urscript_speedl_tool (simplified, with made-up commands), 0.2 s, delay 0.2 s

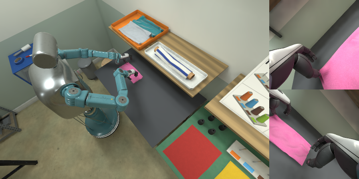R -148 984 708, 7 100 6, 80 -9 59, 40, tips 15 20 124, 21 74 125, 4 75 125. L -202 1042 977, 24 96 14, -84 28 -46, 40, tips 15 -19 124, 22 -74 126, 4 -74 125. Base. Camera 1073, -11 86 50, 99 13 0

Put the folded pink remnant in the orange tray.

right: speedl(in_tool([0.011, -0.005, 0.011, 0.06, -0.02, 0.04]), a=5)
right: rq_move(148)
right: set_thumb([0.000, 0.000, 0.000])
right: set_index([0.000, 0.000, 0.000])
right: set_middle([0.000, 0.000, 0.000])
left: speedl(in_tool([-0.004, -0.037, -0.061, -0.17, -0.04, -0.18]), a=5)
left: rq_move(148)
left: set_thumb([0.000, 0.000, 0.000])
left: set_index([0.000, 0.000, 0.000])
left: set_middle([0.000, 0.000, 0.000])
set_base([0.000, 0.000, 0.00])
